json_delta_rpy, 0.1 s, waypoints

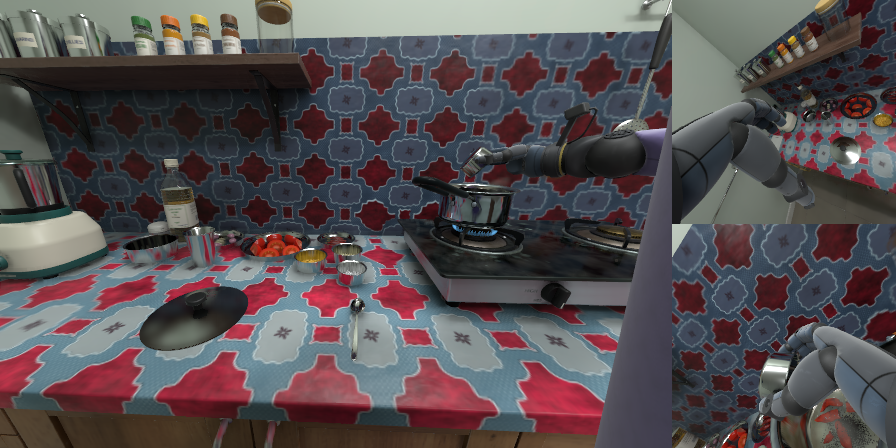R 396 -670 279, 89 42 -16, 42 -91 0, 58, tips 17 2 106, 26 75 106, 7 75 106. L 440 -68 652, 5 0 -100, -100 0 -5, 83, tips 17 11 104, 26 -92 107, 7 -92 107. Camera 225 -66 292, 70 -65 -30, -68 -73 0

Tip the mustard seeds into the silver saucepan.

{"right": {"position": {"x": -0.3, "y": -1.4, "z": 1.8}, "rotation": {"roll": 2.9, "pitch": -6.3, "yaw": -2.7}, "grip": 0.52, "thumb": {"thumb_x": -0.9, "thumb_y": 18.9, "thumb_z": 0.3}, "index": {"index_x": 0.0, "index_y": -12.7, "index_z": -2.0}, "middle": {"middle_x": 0.0, "middle_y": -6.7, "middle_z": -1.0}}, "left": {"position": {"x": -0.2, "y": 0.3, "z": -0.2}, "rotation": {"roll": -0.1, "pitch": 0.5, "yaw": 0.0}}}
